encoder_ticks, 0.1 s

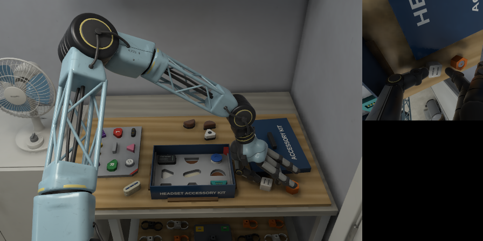R joints 8 59 -58 108 53 39 32, 434 -545 39, -15 -24 -96, -51 -81 29, 42, tips 0 3 167, 30 126 156, 0 68 178, -30 123 159. Torso joints 534. Base. Camera -302 -151 943, 77 -15 -63, -22 -98 -3
2135,2716,1391,3279,2653,2489,2410,42,0,3,167,30,126,156,0,68,178,-30,123,159,534,0,0,2048

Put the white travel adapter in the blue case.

2140,2719,1401,3281,2661,2478,2405,42,0,3,166,30,126,156,0,68,178,-30,126,155,534,0,0,2048
